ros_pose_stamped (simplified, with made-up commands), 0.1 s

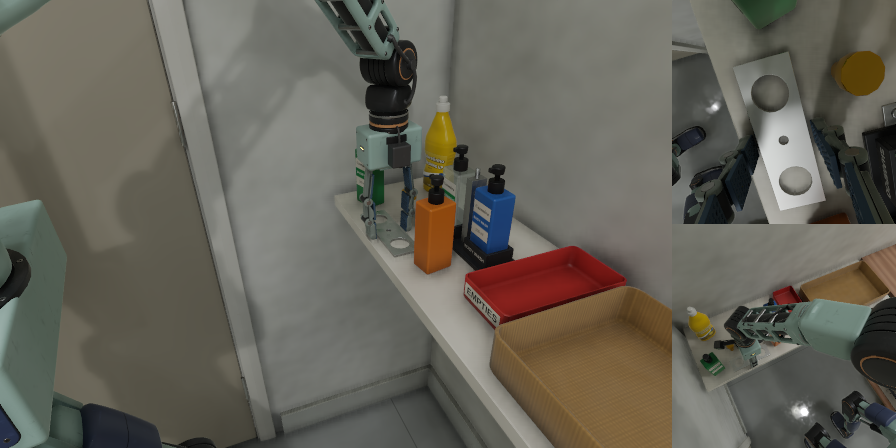R 583 215 21, 0 0 -100, 99 -14 0, 57. Camera 213 -367 421, 36 79 -50, 89 -44 -6
pose: {position: {x: 0.5831, y: 0.2146, z: 0.0209}, orientation: {x: -0.754, y: -0.656, z: -0.001, w: 0.000}}
gripper: {position: 0.0570}

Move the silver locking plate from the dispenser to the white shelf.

pose: {position: {x: 0.5828, y: 0.2147, z: 0.0212}, orientation: {x: -0.754, y: -0.657, z: -0.001, w: 0.000}}
gripper: {position: 0.0664}
